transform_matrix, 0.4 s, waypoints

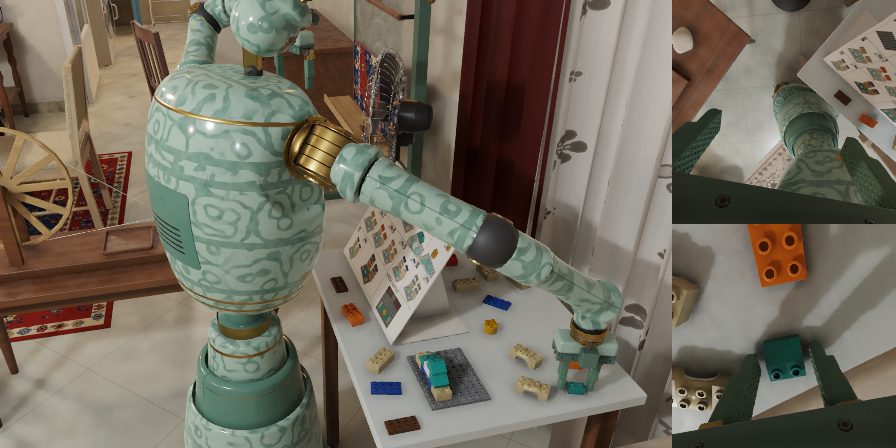R 418 -618 18, -2 0 -100, 69 -72 -1, 45. L 351 221 488, 1 1 -100, 1 -100 -1, 110. Base. Camera -568 -1041 932, 56 67 -49, 76 -64 -1
right matrix: 0.722 0.691 -0.018 0.418 0.691 -0.722 -0.003 -0.618 -0.015 -0.010 -1.000 0.018; gripper: 0.045
left matrix: 1.000 0.006 0.006 0.351 0.006 -1.000 0.010 0.221 0.006 -0.010 -1.000 0.488; gripper: 0.110
base: 0.000 0.000 0.000

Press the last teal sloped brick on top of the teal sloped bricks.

right matrix: 0.722 0.691 -0.014 0.418 0.691 -0.723 -0.007 -0.619 -0.015 -0.004 -1.000 0.018; gripper: 0.005
